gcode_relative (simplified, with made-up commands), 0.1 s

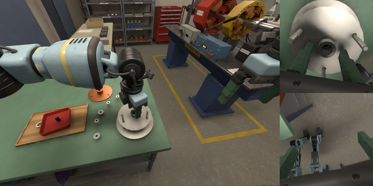R 376 -300 231, -1 0 -100, 0 -100 0, 110. L 444 12 97, 0 0 -100, -87 -50 1, 48. Base. Camera 189 -3 449, 71 -2 -70, -3 -100 0

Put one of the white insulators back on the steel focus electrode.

T2 G91 G1 X1.4 Y1.8 Z16.6 A0.0 B0.0 C0.8 S48.2
